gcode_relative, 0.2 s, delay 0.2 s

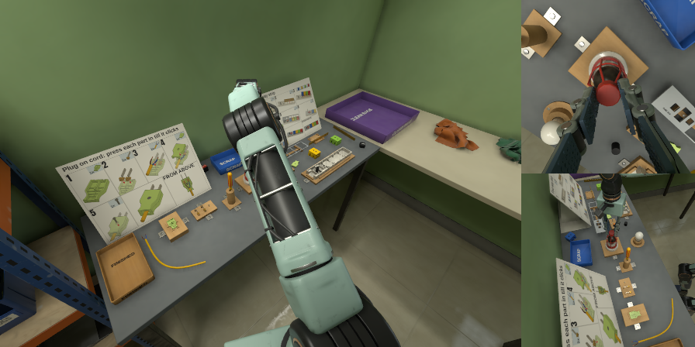R 700 1 947, 0 0 -100, 100 -8 0, 28. Camera 0 117 1520, 71 -16 -68, -22 -97 0

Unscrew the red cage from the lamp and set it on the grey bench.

G91 G1 X-0.4 Y0.0 Z0.2 A0.1 B-0.1 C25.0 S0.0
